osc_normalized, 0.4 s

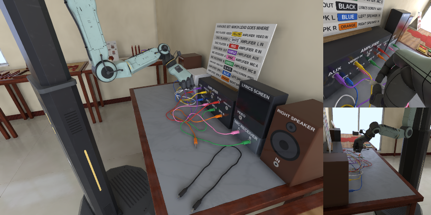R 500 -202 932, 29 -5 -96, -19 -98 -1, 0, tips 22 44 128, 25 66 130, 8 53 77, -13 52 68. Base. Camera -220 -746 1310, 59 65 -49, 71 -70 -6

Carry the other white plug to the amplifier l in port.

[-0.157, -0.469, -0.020, 0.004, -0.003, -0.456, 0.99, 0.000, 0.000, 0.000, 0.000, 0.000, 0.000, 0.000, 0.000, 0.000, 0.000, 0.000, 0.000, 0.000, 0.000, 0.000]
